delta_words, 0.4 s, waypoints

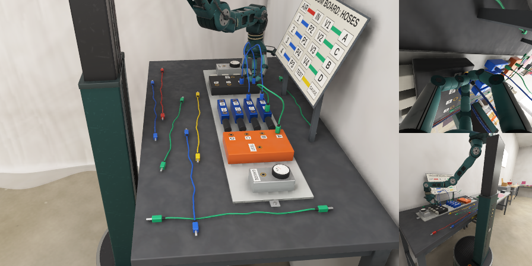R 210 587 1300, -5 79 -61, -15 -61 -78, 1, tips 0 0 145, 12 7 151, -11 6 151. Base. Camera 647, 0 54 84, 100 0 0

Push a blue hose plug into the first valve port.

R down 2 near 1 tipaway 0 close 1t500502498i494497498m506497498 B500500500
